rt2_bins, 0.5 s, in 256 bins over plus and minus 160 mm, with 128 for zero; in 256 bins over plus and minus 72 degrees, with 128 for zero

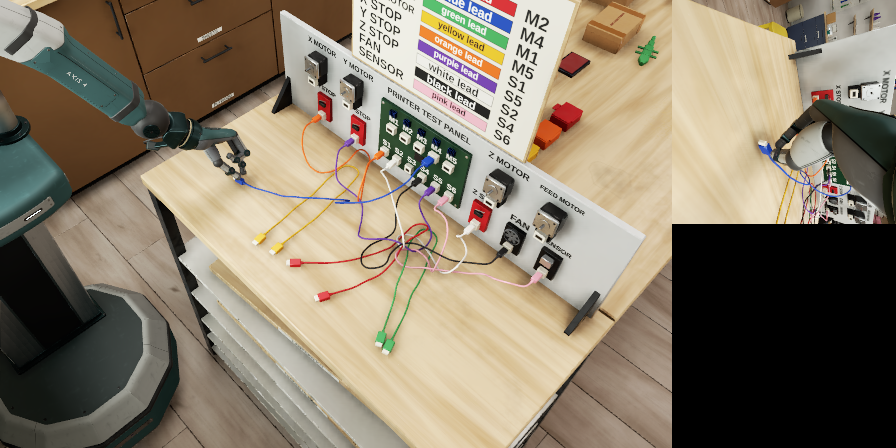R 325 495 34, 54 9 -84, -17 99 0, 0, tips 15 38 124, 16 55 125, 6 44 74. Base. Camera 1142 22 1009, -45 42 -78, 69 72 -1

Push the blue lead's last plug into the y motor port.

0 127 129 122 128 127 128 255 128 128 128 128 128 128 128 128 128 128 128 128
